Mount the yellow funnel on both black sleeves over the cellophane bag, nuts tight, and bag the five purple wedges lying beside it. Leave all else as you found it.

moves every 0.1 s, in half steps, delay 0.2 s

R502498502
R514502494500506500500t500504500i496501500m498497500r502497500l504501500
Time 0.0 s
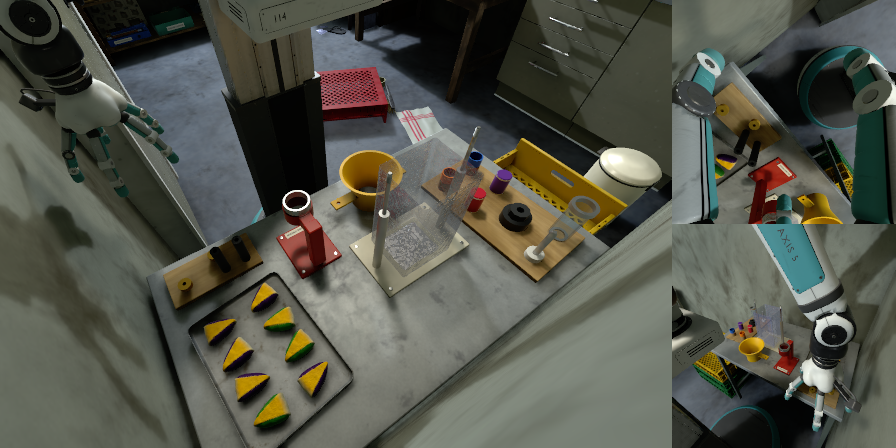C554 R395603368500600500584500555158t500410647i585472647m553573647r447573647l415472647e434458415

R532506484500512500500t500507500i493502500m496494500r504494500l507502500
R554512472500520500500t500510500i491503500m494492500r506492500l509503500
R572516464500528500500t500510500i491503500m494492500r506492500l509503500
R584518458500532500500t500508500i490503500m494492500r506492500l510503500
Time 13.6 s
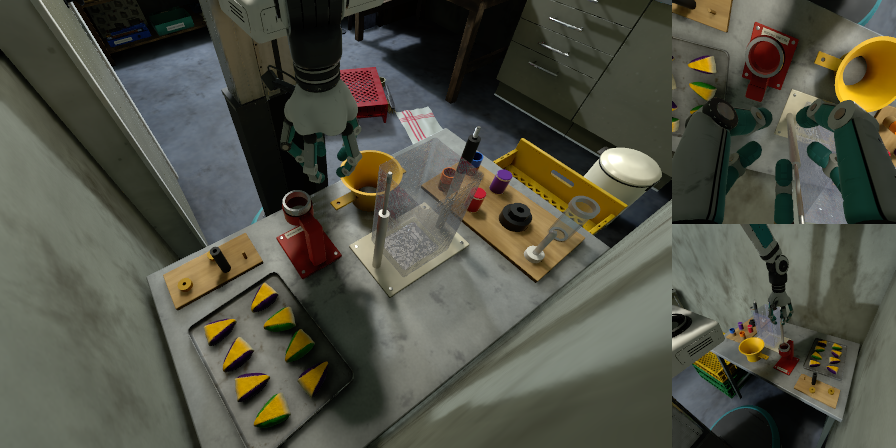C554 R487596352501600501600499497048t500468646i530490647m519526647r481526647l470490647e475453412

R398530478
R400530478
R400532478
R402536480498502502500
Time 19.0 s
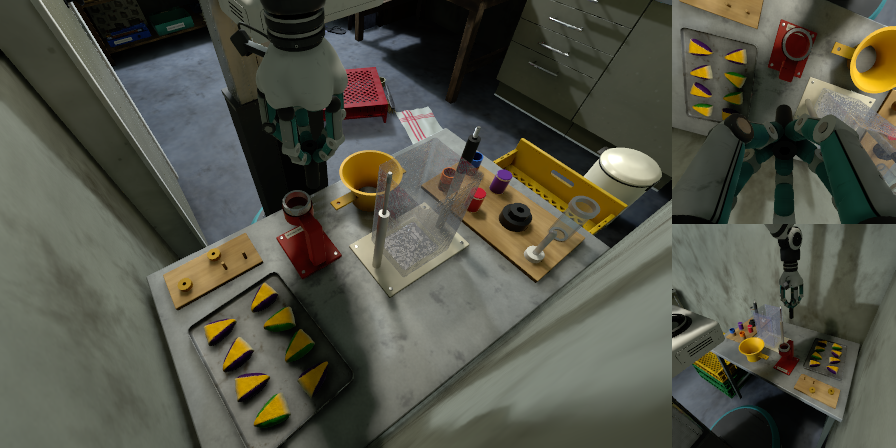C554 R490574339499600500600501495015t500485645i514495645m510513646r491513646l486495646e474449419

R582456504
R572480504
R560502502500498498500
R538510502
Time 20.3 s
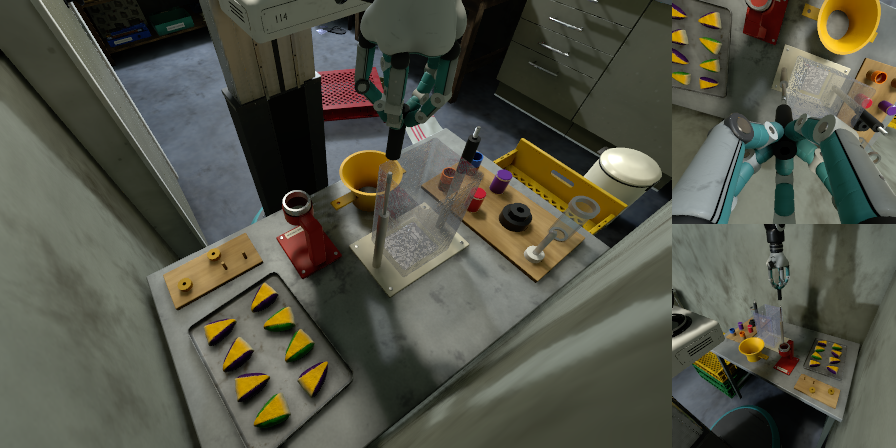C554 R518562340500600500600500496015t500485645i514495645m510513646r491513646l486496646e482449422

hold
hold
R498514502
R500530502
R500538502
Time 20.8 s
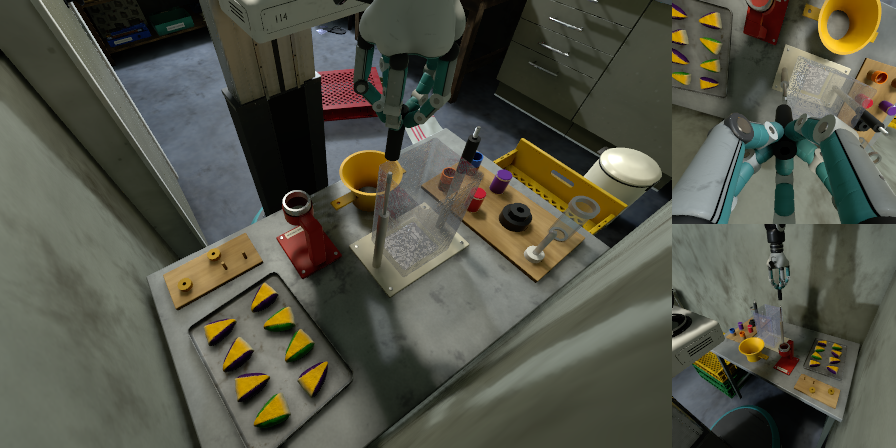C554 R518562340500600500600500496015t500485645i514495645m510513646r491513646l486496646e482450422

R500536500
R498526502
R498516502t501518488i474505483m480478479r515477481
R498512502
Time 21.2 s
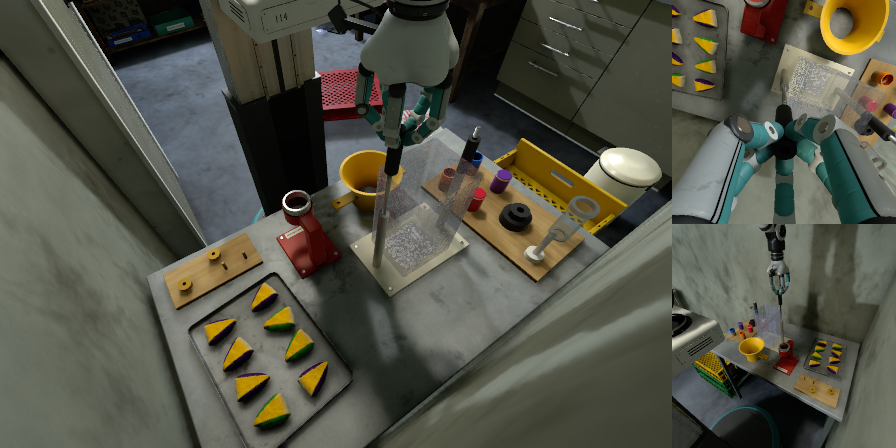C554 R519571340500600500600500496015t500485645i514495645m510513646r491513646l486496646e484452418

R498512502
R498508502
hold
hold
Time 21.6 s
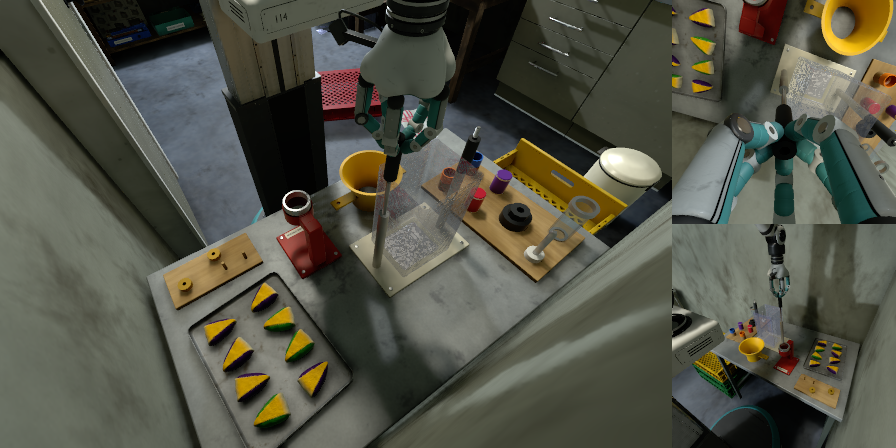C554 R519574340500600500600500496015t500485645i514495645m510513646r491513646l486495646e484452417

hold
R496516500
R496538500
R498558500
R498570500i474508480m483476479r517477480l527509480
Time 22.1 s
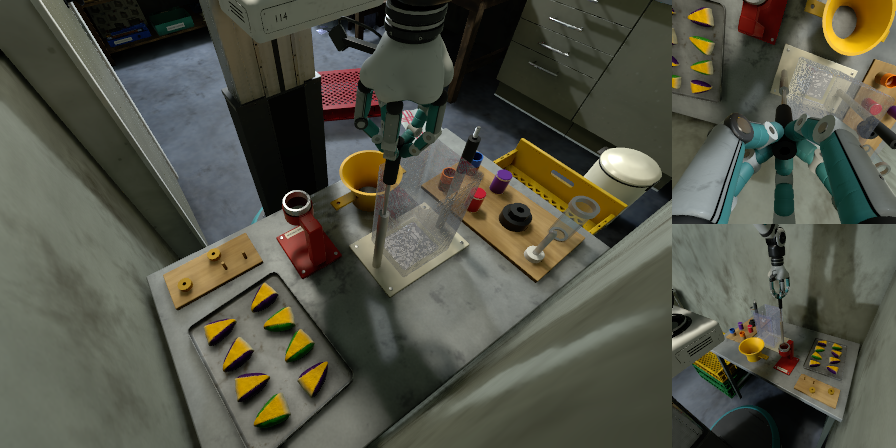C554 R518576340500600500600500496015t500486645i514495645m510513646r491513646l486495646e484453416

R498570500
R498564500
R498550500
R498534500
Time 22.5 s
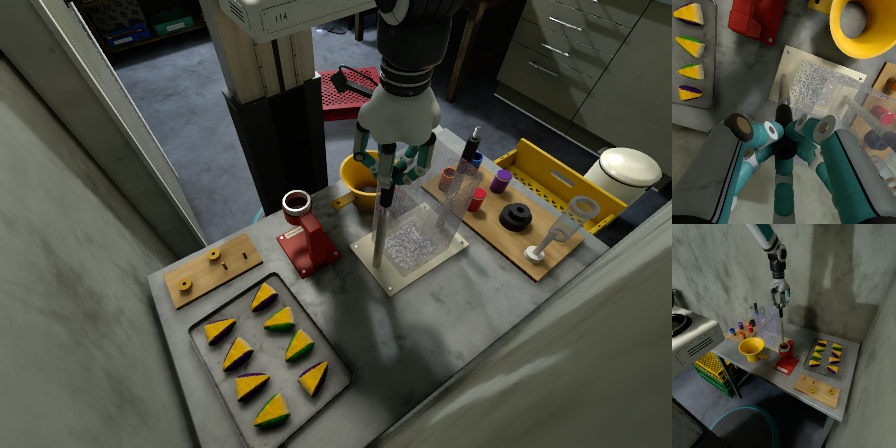C554 R518593340500600500600500496015t500485645i515496645m511512646r491512646l486494646e488459407

R498516500t500519488i473508480m481477480l526511480
hold
hold
R500504500t500515491i478506486m485482486r513482486l521509486
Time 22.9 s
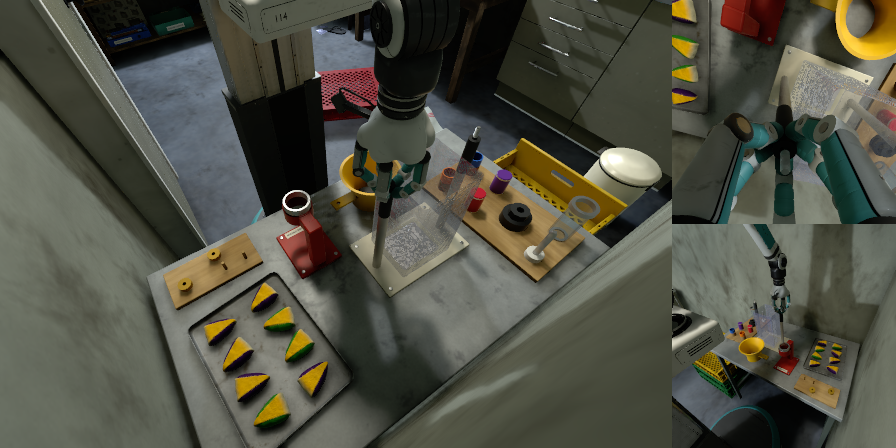C554 R518597340500600500600500496015t500485645i515496645m511512646r491512645l486494645e489461404

Rt500505497i492502496m494494496r505493496l508503496
Rt500499500i500500501m500501500r500501500l499500500
R498500500i501500500
R498478500m500500499r499501500
R498450500t500500499i500500499m500500499l499500500
R498430504t500498500i501500499m501502500r498502500l498499500
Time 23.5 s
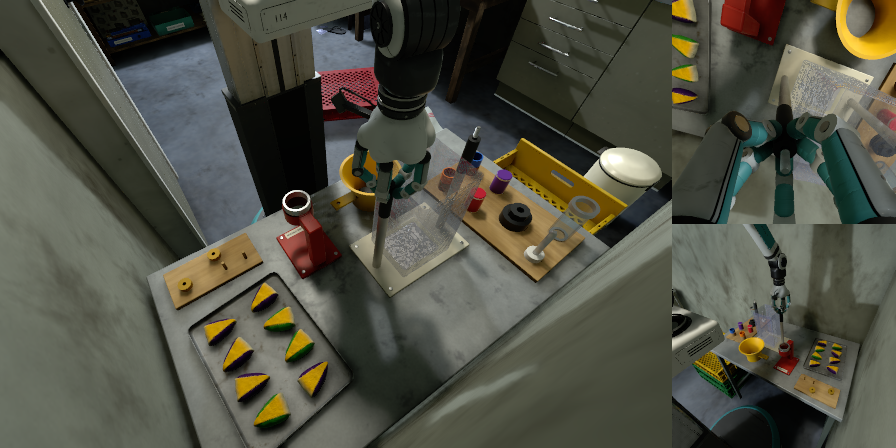C554 R518597340500600500600500496019t500483646i517495647m512514647r490514646l485494646e489461404

R496428508t500493500i505498499m503506500r496506500l492498500
R492448526500498500500t500488500i510496499m505509500r494509500l489498500
R490474546500494500500t500487501i512496501m506510501r493510501l487497501
R486500572498490498500t500488501i512496501m507510500r492510501l488497501
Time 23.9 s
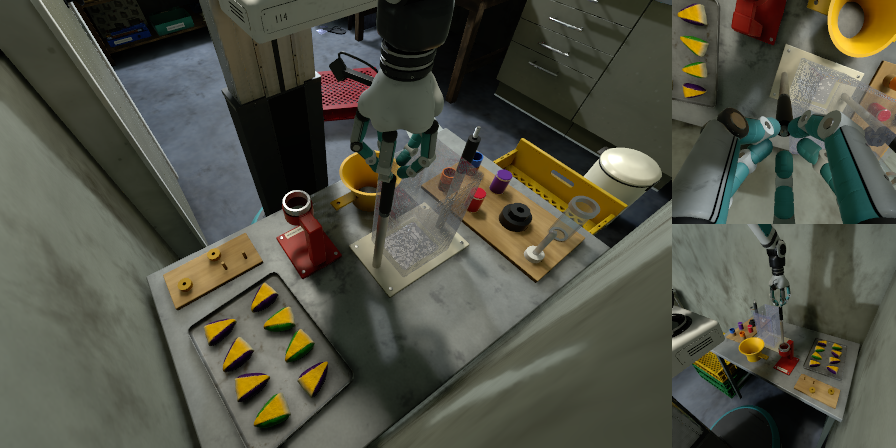C554 R518584341500600499600500496027t500478646i520494645m514517646r488517646l480492646e486456411

R482518592498488498500t500489500i512496501m507510500r492510500l488496500
R482530602498482498500t500489500i512496500m507510500r492510500l488496500
R486538602498478498500t500489500i511496500m507510500r493510500l488496500
R490546600498478498500t500489500i511496500m507510500r493510500l489496500
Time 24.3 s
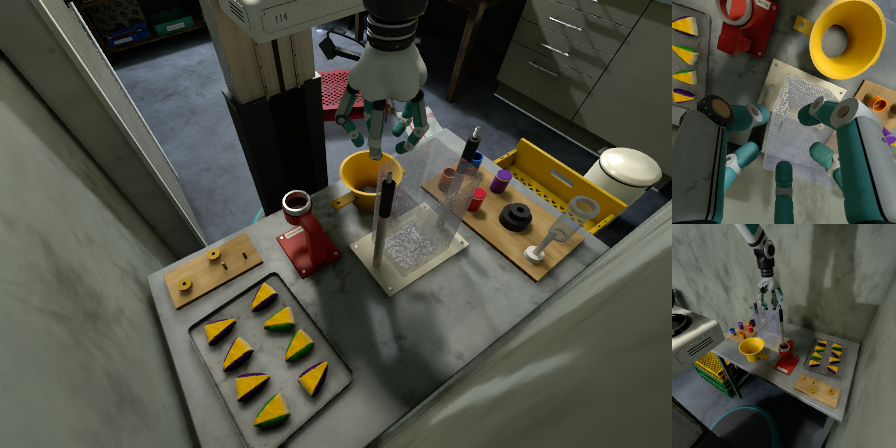C554 R515585357501600498600499504057t500463646i535489646m522529646r479529646l466489646e483450421

R494552598500478500500t500489500i511496500m507509500r493510500l489497500
R500564588502482500500t500489500i511496500m507509500r493510500l489497500
R506576576502488502500t500489500i511496500m507509500r493509500l489497500
R512588562504496502500t500489500i511496500m507510500r493509500l489496500
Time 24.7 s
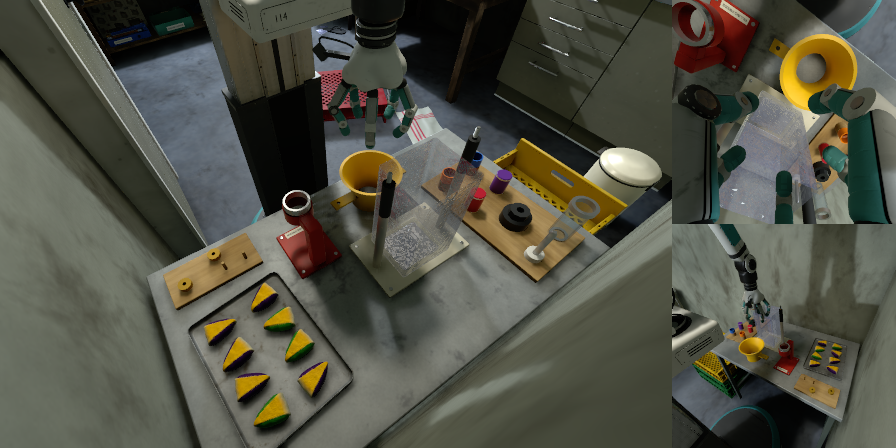C554 R514596379502600497598499521086t500449646i548484646m530541647r470541647l452484647e483447428

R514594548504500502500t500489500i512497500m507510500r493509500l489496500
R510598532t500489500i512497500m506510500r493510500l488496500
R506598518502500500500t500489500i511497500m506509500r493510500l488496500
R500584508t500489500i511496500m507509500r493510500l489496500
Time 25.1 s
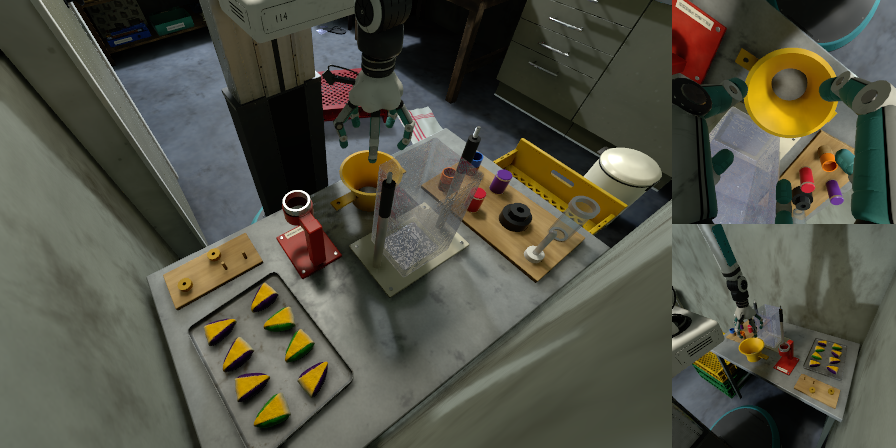C554 R517618392500600499597500524117t500433647i563480647m539554647r461554647l437479647e499458415

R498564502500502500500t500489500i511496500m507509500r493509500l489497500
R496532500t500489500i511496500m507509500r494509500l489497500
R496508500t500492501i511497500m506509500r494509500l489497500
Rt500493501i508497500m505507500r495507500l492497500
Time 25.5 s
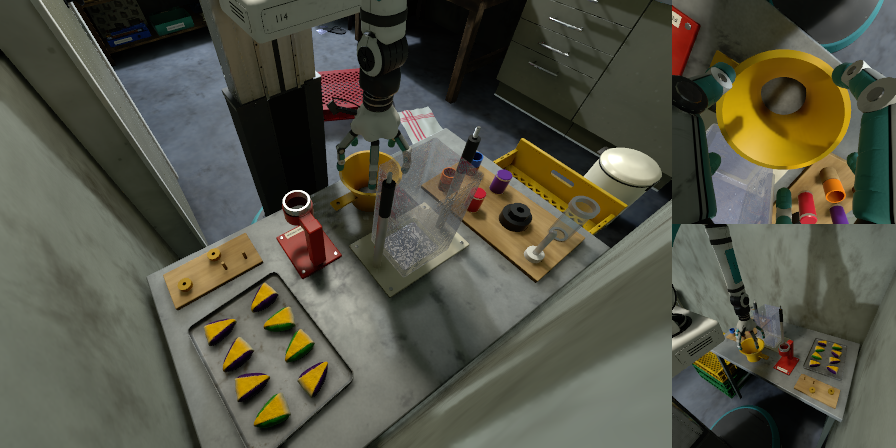C554 R517633393500600500597500523147t500418647i577475647m548565647r452566647l422475647e507469405

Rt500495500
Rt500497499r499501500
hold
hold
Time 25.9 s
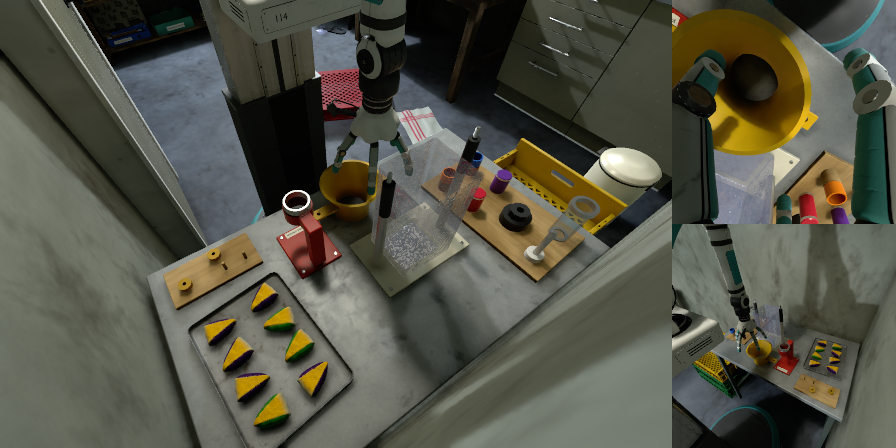C554 R517633393500600500597500523158t500411647i586472647m553573647r447573647l414472647e507469405

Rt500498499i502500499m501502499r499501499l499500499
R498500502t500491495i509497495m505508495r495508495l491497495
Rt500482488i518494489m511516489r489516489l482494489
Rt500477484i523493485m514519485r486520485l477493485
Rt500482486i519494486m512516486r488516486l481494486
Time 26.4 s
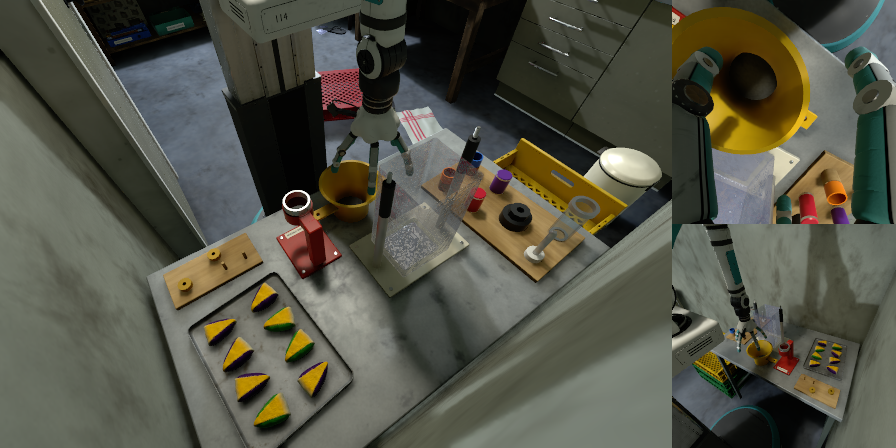C554 R517633393500600500597500523158t500407645i588471646m554575646r446575646l412471646e507469405

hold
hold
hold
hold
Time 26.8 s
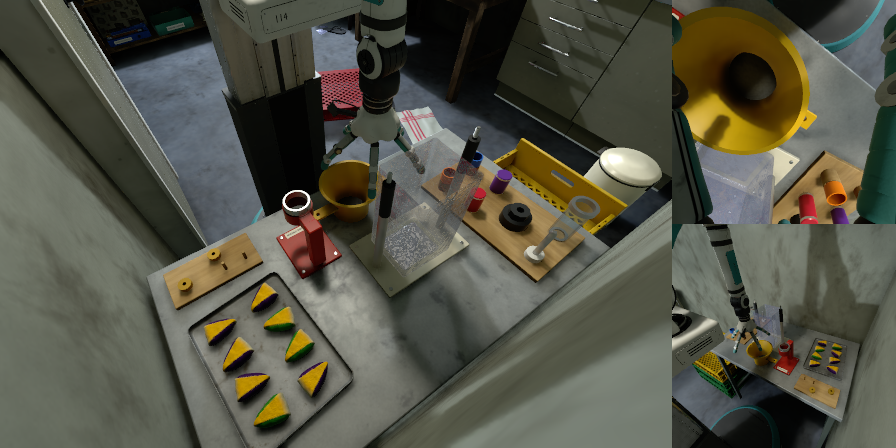C554 R517633393500600500597500523158t500384628i611464630m568594630r432594630l389464630e507469405

R484498490t500504502i496501502m498497502r502497502l503501502
R468498480t500507506i492502505m495494505r505493505l507502505
R454498472t500510508i490503506m494491506r506491506l510503506
R448498468t500510509i490503507m493491507r506491507l511504507
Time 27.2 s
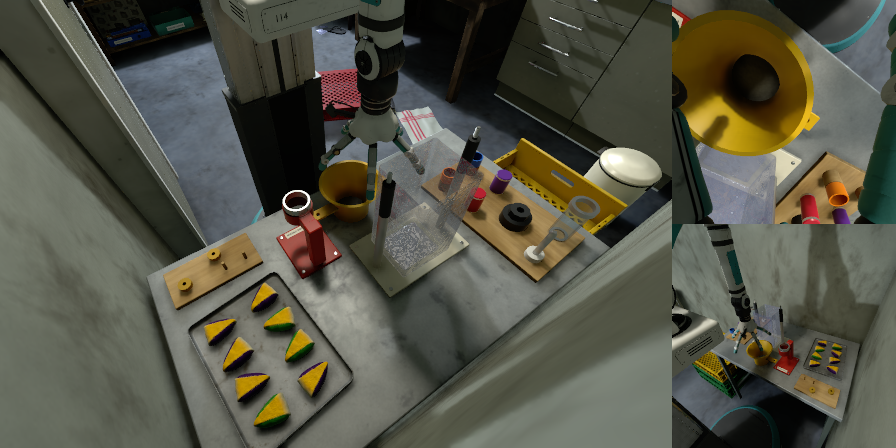C554 R515633391500600500597500523158t500385629i610464630m568594630r432594630l390464630e507469404

R454498472t500510508i490504507m494491507r503496504l511503507
R466498480t500505504i496501503m497496504r503496504l503501503
R480498490t500504502i496502503m498496503r503496504l504501503
R492498496i497501502r503496502
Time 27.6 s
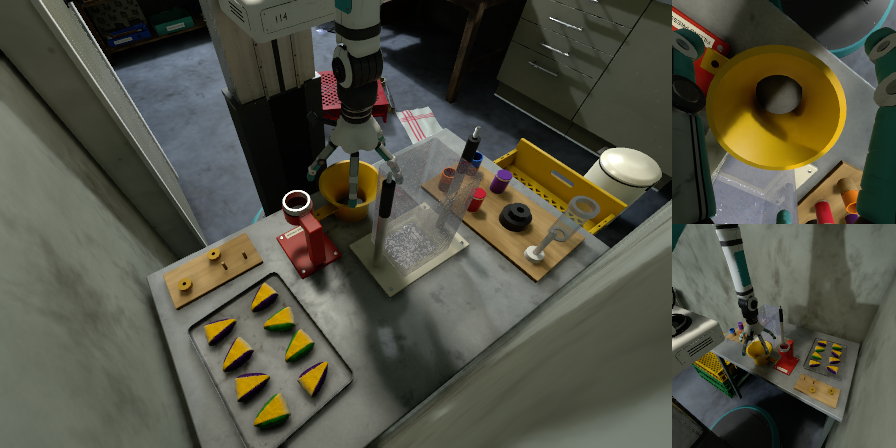C554 R505633385500600500597500523158t500398640i598468639m560583639r438585638l402468639e498469398

Rt500506503i491503505m495494504r505493504l509503504
Rt500499499i499500500m500501500r501499501l501501501
R498502502t500502501i496501502m497496502r503496503l505502503
R498520502t500499501i500500501m500500501r499501500l500500501
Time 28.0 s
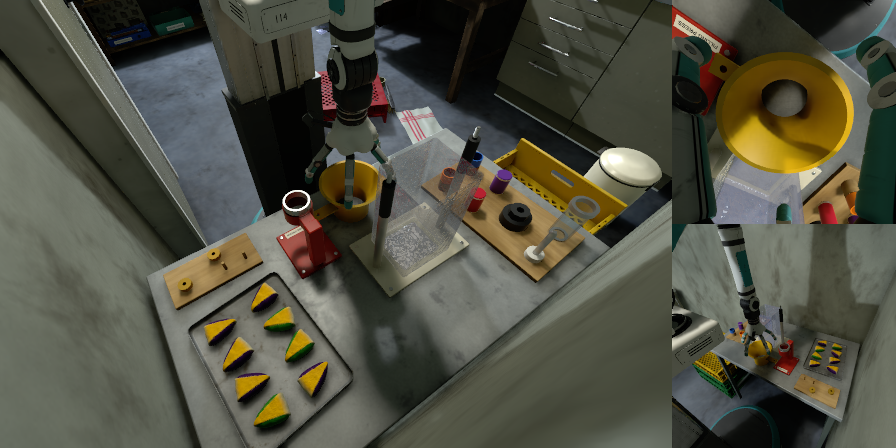C554 R505633384500600500597500523158t500402641i593470642m558579641r443579641l407470641e497469398

R500540502t500504503i496501503m498496503r501498502l504501503
R500540500t500507504i494502504m496495504r503496503l506502503
R498530502t500510504i491503504m494492504r505493504l509503504
R498514500t500510503i490504503m493491503r507491504l510503503
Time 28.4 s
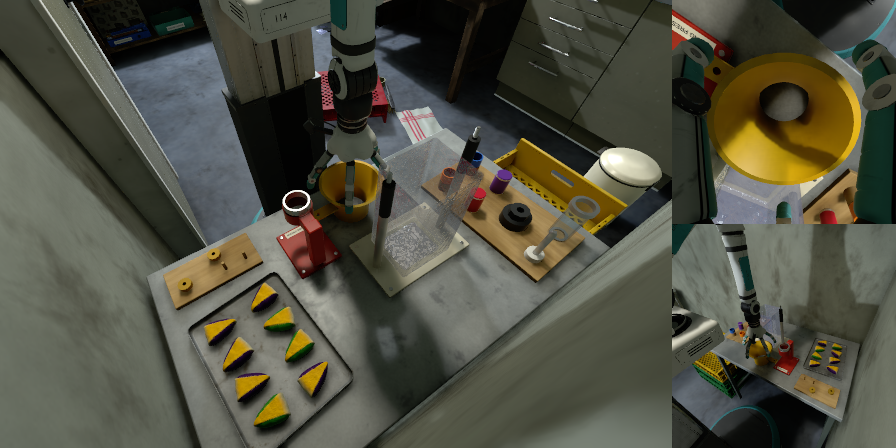C554 R505638384500600500597500523158t500403643i591470643m557578643r443578643l409471643e499473395

Rt500508501i493502501m495493501r506492502l508502501
Ri499500500l505502500
Rt500497500i492502503m496494503r504494503l507502503
R498498502t500504503i479506505m488484505r511485505l519506505
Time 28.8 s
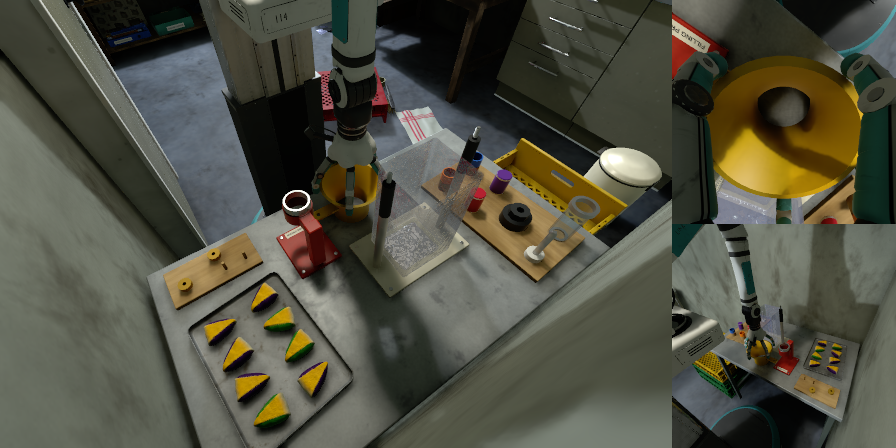C554 R505641384500600500597500523155t500414646i582474646m550569646r450569647l419474646e500477392

Rt500514504i468510505m482474505r517476505l530509505
Rt500516504m483476504l531510505
R498496500i469510504
R498474500
R498448500
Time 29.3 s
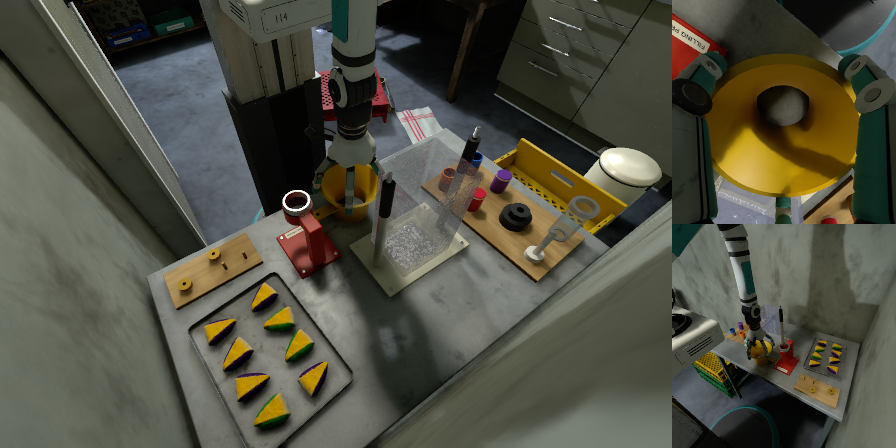C554 R505641384500600500597500523151t500413647i581473647m548566648r451566648l420473647e500477392

R506424504500498500500i469509504l530510504
R512408506
R518398502500498500500
R522394498
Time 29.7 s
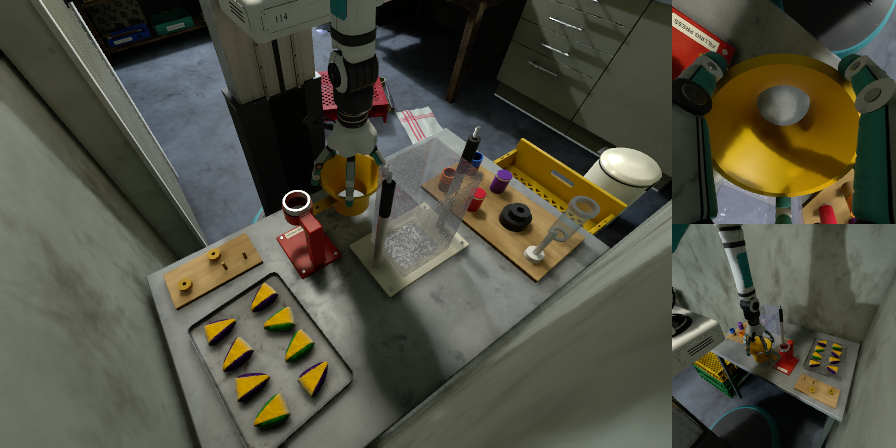C554 R505632384500600500597500523151t500413647i580473647m548566648r451566648l420473647e497468399

R520394496
R518394492502500500500
R518396486i468508504m485477503r516479503l531509504
R522396482
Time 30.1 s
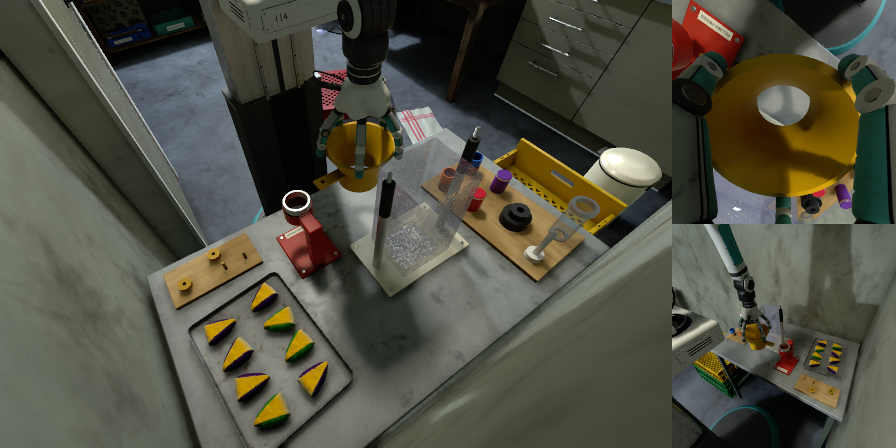C554 R510609384500600500597500524151t500413647i580473647m548566648r451566648l420473647e489453418

R524398478500502500500
R526402472
R532412464502502500500t500516504r515480503
R538422454
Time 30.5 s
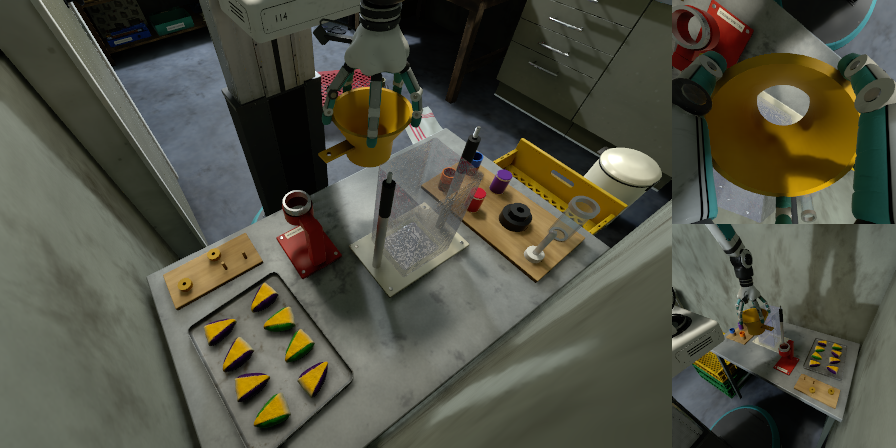C554 R515587381500600500597500524151t500412647i580473647m549565648r452565648l420473647e480445434

R548440438500502500500
R556458428498502498500
R560476424
R558490428
